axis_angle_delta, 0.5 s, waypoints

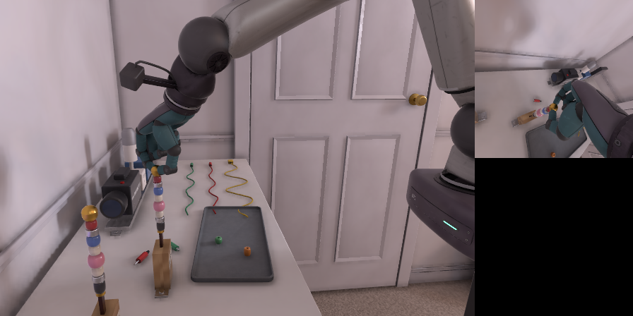R 647 43 214, -1 2 -100, 75 -66 -2, 6, tips 18 32 106, 18 61 108, 7 45 63, -10 42 56, -22 42 51. Base. Camera 506 572 401, 1 -96 -28, -100 -1 0

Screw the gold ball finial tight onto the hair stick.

position: -0.1 0.3 0.0; rotation: -0.02 0.00 -1.00 68.3; gripper: 0.0; thumb: 0.0 0.4 -0.2; index: 0.1 -0.8 -0.4; middle: 0.0 -0.1 0.0; ring: 0.0 0.0 0.0; little: 0.1 0.0 0.0
base: 0.0 0.0 0.0
